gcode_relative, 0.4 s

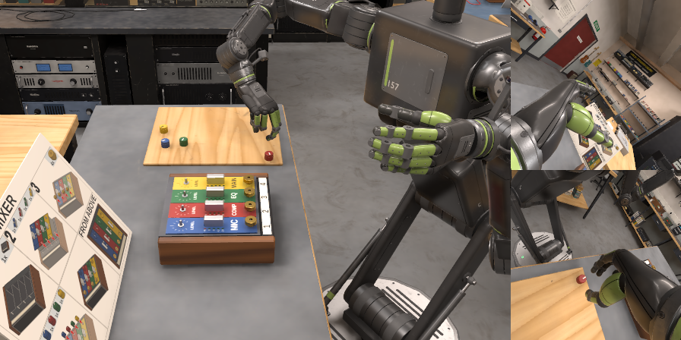R 298 -291 91, 1 1 -100, -22 97 0, 36, tips 15 21 124, 23 72 125, 7 72 125, -10 40 66, -22 39 60. L 469 254 419, 63 -77 9, -76 -64 -13, 96, tips 15 12 123, 21 -106 124, 4 -106 125, -13 -107 122, -28 -104 102. Base. Camera 1007 710 782, -47 -69 -55, -83 56 2

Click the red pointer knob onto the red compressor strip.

T1 G91 G1 X-3.4 Y-3.5 Z-16.8 A0.2 B0.8 C1.6 S36.2
T2 G91 G1 X0.3 Y0.1 Z-0.1
